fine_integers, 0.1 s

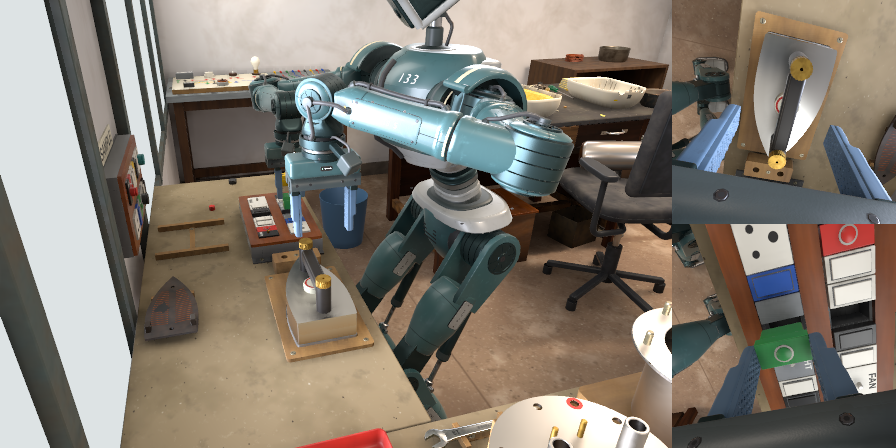R 343 -84 96, 1 0 -100, 99 -10 1, 44. L 399 297 195, 0 0 -100, 99 -11 0, 75. Base. Camera 649 979 560, -33 -83 -45, -93 37 0
34262,-8438,9585,23277,20986,198,4375,39940,29673,19517,-23424,-20913,-51,7473,0,0,0

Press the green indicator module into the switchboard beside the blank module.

34334,-8538,8565,23279,20981,183,3589,39956,29647,19525,-23421,-20913,-48,7473,7,-9,-2
